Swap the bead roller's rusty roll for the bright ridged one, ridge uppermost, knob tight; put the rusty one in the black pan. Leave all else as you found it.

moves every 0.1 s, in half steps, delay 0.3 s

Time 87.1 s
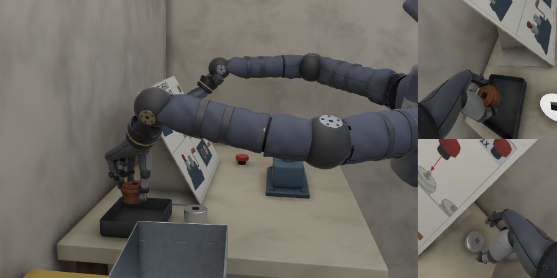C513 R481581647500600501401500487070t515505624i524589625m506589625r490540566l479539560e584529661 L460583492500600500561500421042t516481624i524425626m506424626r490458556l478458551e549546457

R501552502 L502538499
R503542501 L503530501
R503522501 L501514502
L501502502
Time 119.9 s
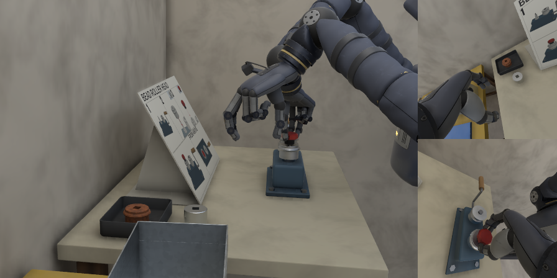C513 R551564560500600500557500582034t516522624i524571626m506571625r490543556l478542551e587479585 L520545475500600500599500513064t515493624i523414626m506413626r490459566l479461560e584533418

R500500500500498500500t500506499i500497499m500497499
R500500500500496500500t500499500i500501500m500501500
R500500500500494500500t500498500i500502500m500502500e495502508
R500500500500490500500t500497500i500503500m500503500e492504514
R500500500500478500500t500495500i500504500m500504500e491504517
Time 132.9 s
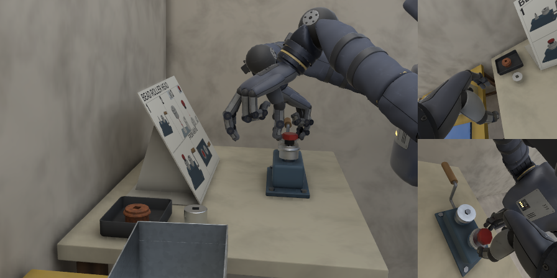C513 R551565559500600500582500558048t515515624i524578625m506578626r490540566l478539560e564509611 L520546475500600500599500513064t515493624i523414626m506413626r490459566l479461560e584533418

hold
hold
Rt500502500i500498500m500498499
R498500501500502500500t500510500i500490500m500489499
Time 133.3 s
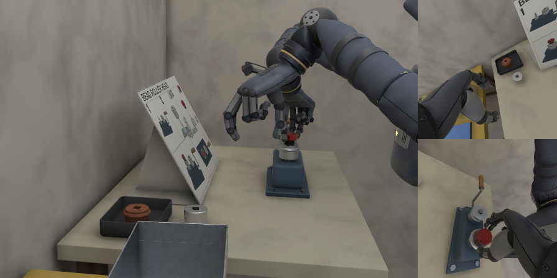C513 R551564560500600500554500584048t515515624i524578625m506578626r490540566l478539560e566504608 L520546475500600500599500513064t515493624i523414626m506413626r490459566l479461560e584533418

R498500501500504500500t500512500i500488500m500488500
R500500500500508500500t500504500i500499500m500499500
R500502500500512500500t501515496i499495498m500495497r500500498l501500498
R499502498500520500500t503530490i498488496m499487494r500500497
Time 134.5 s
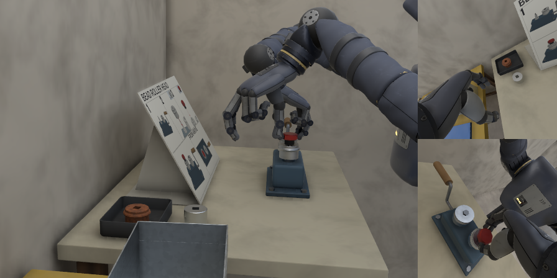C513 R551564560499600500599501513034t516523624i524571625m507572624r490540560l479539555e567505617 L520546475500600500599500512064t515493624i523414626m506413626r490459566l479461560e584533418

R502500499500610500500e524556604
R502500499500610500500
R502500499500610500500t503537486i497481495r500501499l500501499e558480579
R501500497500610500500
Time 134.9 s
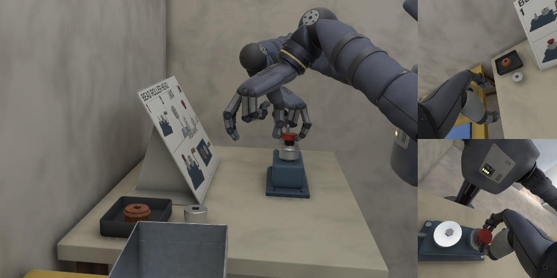C513 R551565560499600500577501436034t516523624i524571625m506572625r490541558l479540553e570515638 L520545476500600500599500512064t515493624i523414626m506413626r490459566l479461560e584533418

R499500498498608501500t504536486m499482493r499501499l500501499e570440547
R499500498498606501500
R499500498498598501500t503535487i497482495m500483494r499501499e571398491
R498500497498590501500
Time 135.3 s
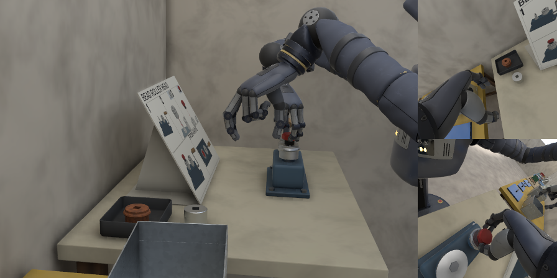C513 R551565560500600501507501400034t515523624i524571625m506571625r490541557l478541552e584507652 L520545476500600500599500513064t515493624i523414626m506413626r490459566l479461560e584533418

R500500496500584500500r500502499e575362411
R500500496499580498500i498483495
R498500497500578500500e600366320
R499500498500576500500e603396300
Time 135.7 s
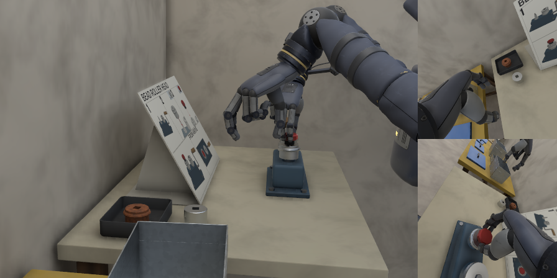C513 R551565560500600501443500418034t515522624i524571625m506572625r490542556l478542551e599483643 L520545476500600500599500513064t515493624i523414626m506413626r490459566l479461560e584533418

R499500498500574500500e586440324
R497500499500572500500e547476391
R497500499500576500500t506534488e513496443
R497502499500590500500e482504466
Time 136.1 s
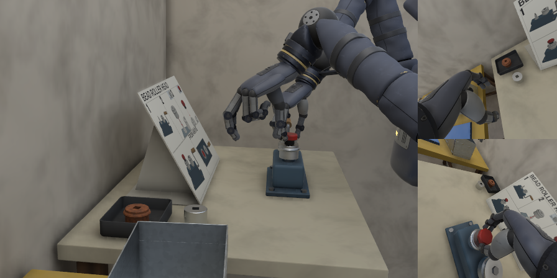C513 R551565559500600500408500460034t513522624i524571625m507572625r490543556l478542551e618461606 L520545475500600500599500513064t515493624i523414626m506413626r490459566l479461560e584533418

R497500499500604500500e454514476
R497500499500610500500e429524482
R497500499500610500500e409534484
R499500498500610500500e398546488
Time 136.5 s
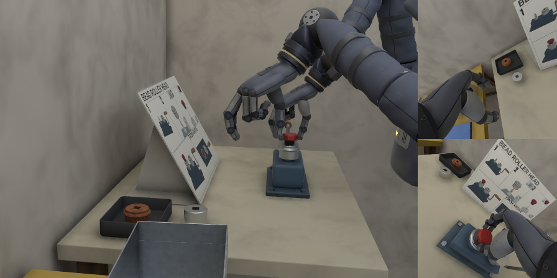C513 R551565560500600500403500524034t515522624i524571625m507571625r490543556l478542551e616462597 L520545475500600500599500513064t515493624i523414626m506413626r490459566l479461560e584533418

R499502498500612500500e392560494
R499500498499612498500e391570504
R499500498499610498500e396578513
R500502500499604498500e409580519
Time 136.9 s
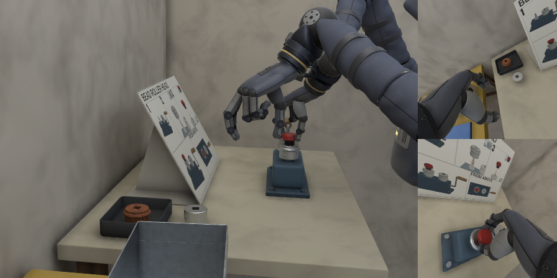C513 R551565560499600500451500587034t515522624i524571625m507571625r490543556l478542551e596471595 L520545475500600500599500513064t515493624i523414626m506413626r490459566l479461560e584533418

R500502500501598497500e467532483
R500502500501586497500e528482437
R502500499499572498500e551468421
R500500500497544499500e532482448
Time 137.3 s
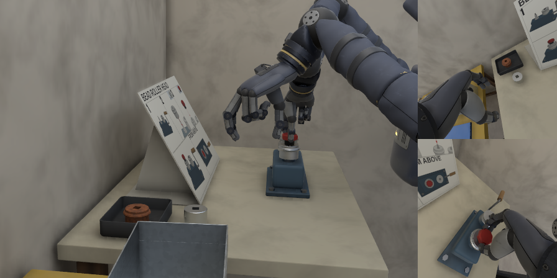C513 R551565560500600500525500597034t514522624i524570625m507571625r490543556l478542551e580483596 L520545476500600500599500513064t515493624i523414626m506413626r490459566l479461560e584533418

hold
hold
Rt506535487
Rt505529491i498487497m499486496
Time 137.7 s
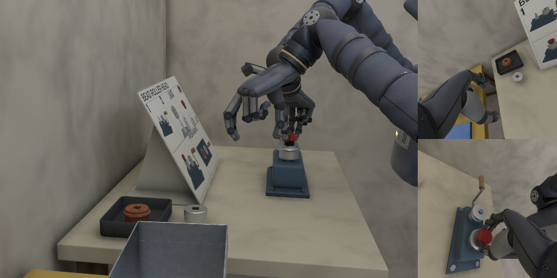C513 R551565560500600500556500583034t514522624i524571625m507571625r490543556l478542551e587479585 L520545475500600500599500512064t515493624i523414626m506413626r490459566l479461560e584533418

Rt501511498i499495499m500495499
R500500500500496500500t499499500i500501500m500501500
R500500500500494500500t499498500i500502500m501502500e497504506
R500500500500492500500t499497500i500503500m500503500e493504511
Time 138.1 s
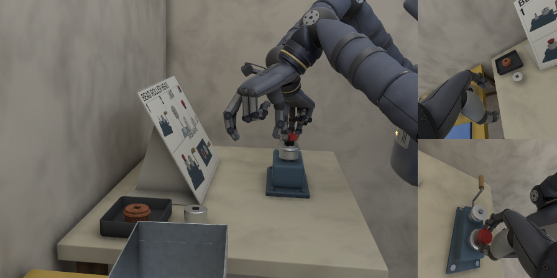C513 R551565560500600500556500583035t515522624i524571625m506572625r490543556l478542551e587479585 L520545475500600500599500513064t515493624i523414626m506413626r490459566l479461560e584533418

R500502500500482500500t500496500i500503500m500504500e492504514
R500500500500468500500t500494500i500506500m500506500r500500503l500499503e490504522
R501500502500442500500t500496500i500503500m500503500r500498506e479510543
R501500502500420500500t500498500m500501500r500496505l501498506e467520566
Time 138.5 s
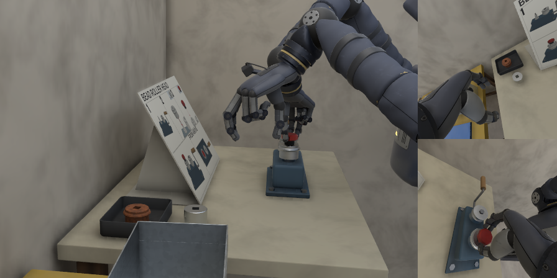C513 R551565560500600500549500587041t515518624i524575625m507575625r490543556l478542551e586479587 L520545475500600500599500513064t515493624i523414626m506413626r490459566l479461560e584533418

R500500500500410500500t500501500i499500500r500498505e464528572
R500500500500408500500r500501503l500500503
R499500498500406500500r500501503l500500502e496504556
R502498499500406500500r500500502l500500502
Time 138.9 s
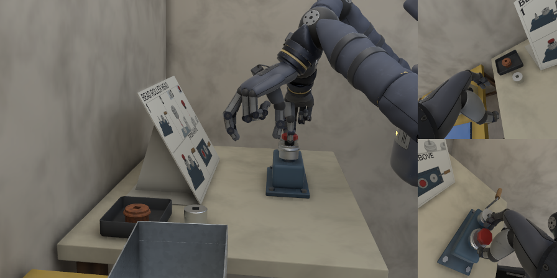C513 R551565560501600500497500600048t515515624i524578625m507578625r490540562l479539557e580483599 L520545475500600500599500513064t515493624i523414626m506413626r490459566l479461560e584533418

R500500500498408501500
R498500501498408501500r500499501
R501500502500408500500r500499501
R501500502500408500500
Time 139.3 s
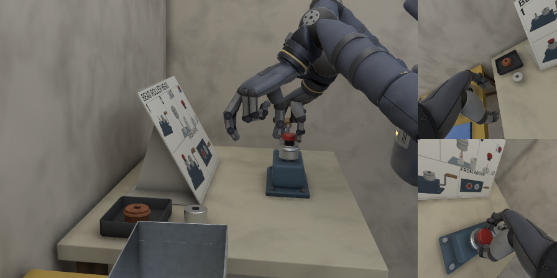C513 R551565559501600500434500575047t515516624i524578625m507578625r490541565l478539559e581484612 L520545475500600500599500513064t515493624i523414626m506413626r490459566l479461560e584533418

R500500500500406500500
R500500500500410500500e517538595
R501500502498428501500
R501500502498450501500
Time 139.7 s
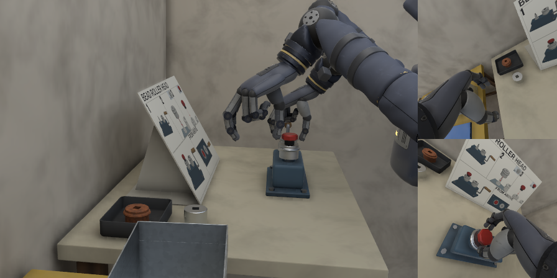C513 R551565559501600501400501506047t515516624i524578625m507578625r490540566l478540559e583490632 L520545475500600500599500513064t515493624i523414626m506413626r490459566l479461560e584533418

R500498500500474500500
hold
hold
R500500500
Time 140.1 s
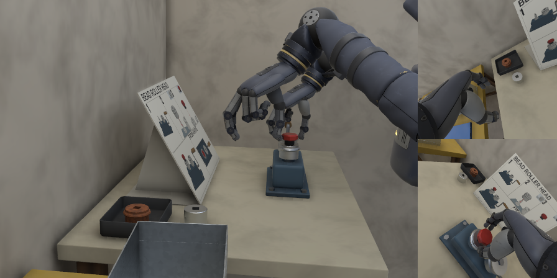C513 R551565560500600500403500475047t515516624i523578625m507578625r490540566l478540559e585496644 L520545475500600500599500513064t515493624i523414626m506413626r490459566l479461560e584533418

Rt500503500i500497500m500496500
Rt500505500i500495500m500495500
R500500500500502500500m500495500
R500500500500504500500t500504500i500496500m500495500
R500500500500508500500t500499500i500496500m500495500
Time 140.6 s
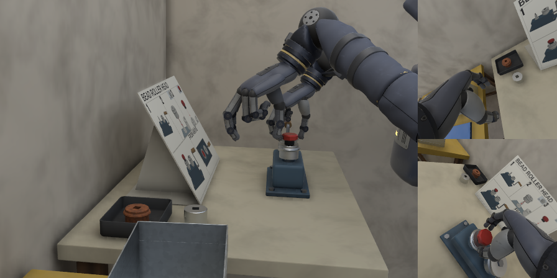C513 R551565559500600500403500475044t515517624i523577625m507576625r490540566l478540559e585496644 L520545475500600500599500513064t515493624i523414626m506413626r490459566l479461560e584533418

R500500500500512500500i500496500m500499500
R500500500500518500500t501505499i500498500m500497499
R501500502500536500500t502522495i499492498m499490496r500501498l501500498
R501500502500554500500t504536489i498484496m499483494r500500497e491466442
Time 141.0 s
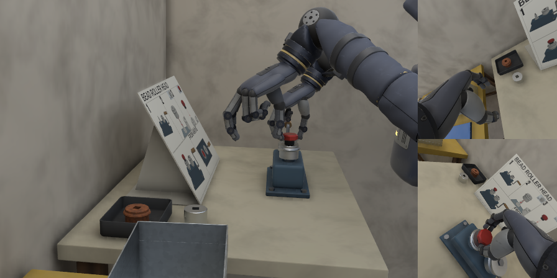C513 R551565559500600500402500481039t514518625i524571625m507572626r490540566l478540559e585495642 L520545475500600500599500513064t515493624i523414626m506413626r490459566l479461560e584533418

R500500500500558500500t505540485i498481494m499480492l501500497
R500500500501552502500r500500497
R499500503500532500500t509540485i497480494m499478492r500500497l500500498
R499500503502514499500t512539485l500500498
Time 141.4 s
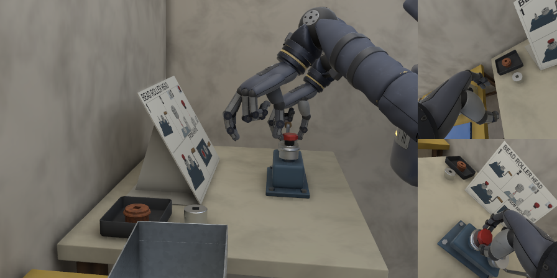C513 R551565559500600500400500509034t512522624i524570625m506571625r490540564l479540558e583489632 L520545475500600500599500512064t515493624i523414626m506413626r490459566l479461560e584533418

Ri496481494m498478491r500500497l500501498
hold
Rt513540484r500501497l500501498
R501500502500512500500
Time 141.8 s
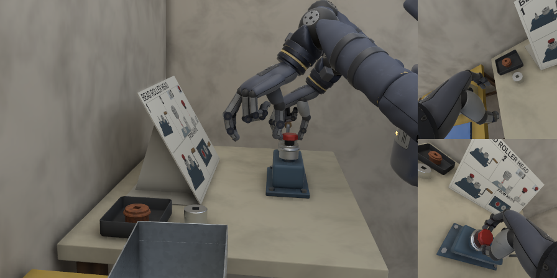C513 R551565559500600500404500528033t509522624i525569625m507571625r490540561l479540555e582488627 L520546475500600500599500513064t515493624i523414626m506413626r490459566l479461560e584533418

R502500503500524500500
R501500502500528500500t513540484r500501498l500501498
R501500502500530500500
R501500502500532500500
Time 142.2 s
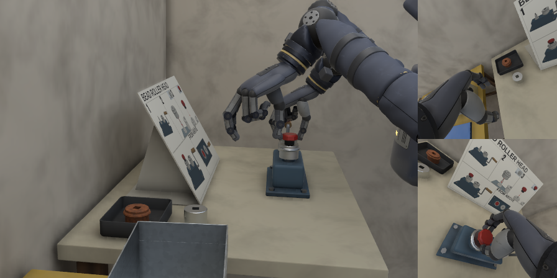C513 R551565559500600500406500533033t510522624i524569625m505571625r490541558l478541553e582487625 L520545475500600500599500513064t515493624i523414626m506413626r490459566l479461560e584533418

R501500502500532500500t514540484r499502499e501490469
R501500502500532500500
R501500502500530500500
R501500502500524500500
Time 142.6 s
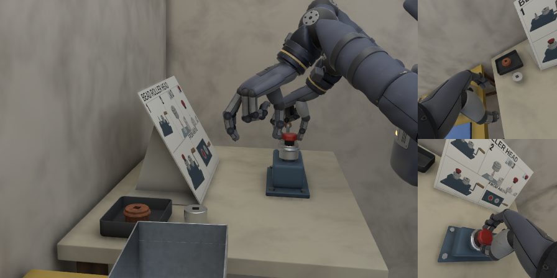C513 R551565559500600500415500553033t510522624i525569625m505571625r490541556l478542551e581486619 L520546475500600500599500513064t515493624i523414626m506413626r490459566l479461560e584533418

R501500502500516500500
R501500502500512500500t516540483i496480493
R501500502500512500500
R501500502500514500500
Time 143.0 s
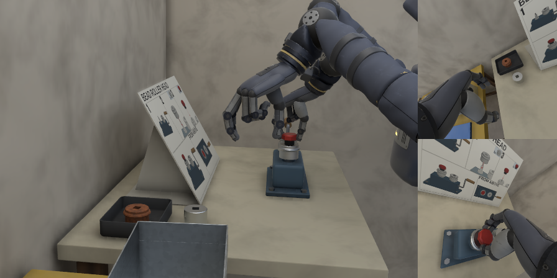C513 R551565559500600500426500567033t510522624i525569625m505571625r490543556l478542551e580485616 L520546475500600500599500513064t515493624i523414626m506413626r490459566l479461560e584533418

R501500502502514499500
R501500502502512499500
R501500502500512500500
R501500502500514500500
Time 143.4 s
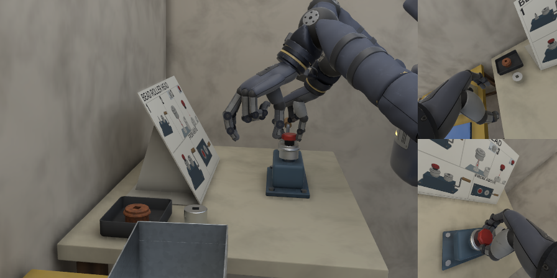C513 R551565559500600500431500572033t511522624i524570625m505571625r490543556l478542551e580485614 L520546475500600500599500513064t515493624i523414626m506413626r490459566l479461560e584533418

R501500502500514500500t516540483i496479493
R500500500500512500500
R500500500500514500500
R500500500500520500500
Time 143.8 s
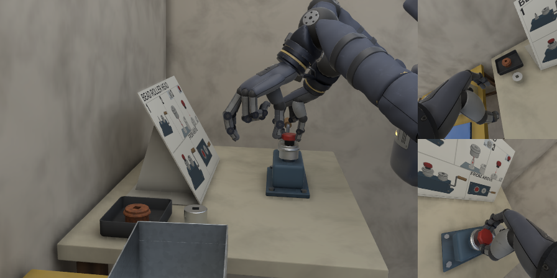C513 R551565560500600500437500577033t513522624i524570625m505571625r490543556l478542551e580485612 L520545475500600500599500513064t515493624i523414626m506413626r490459566l479461560e584533418

R500500500500528500500
R500500500500532500500
R500500500500530500500
R500500500500494500500
